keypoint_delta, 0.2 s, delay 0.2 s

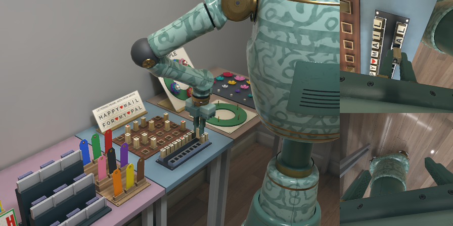R 634 838 1532, 0 100 0, 99 0 -10, 110. L 121 841 1377, 0 100 0, 75 0 -66, 15. Base. Camera 924, 0 49 87, 100 -1 0

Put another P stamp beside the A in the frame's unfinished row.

R500500500 L500537500490499511512499491
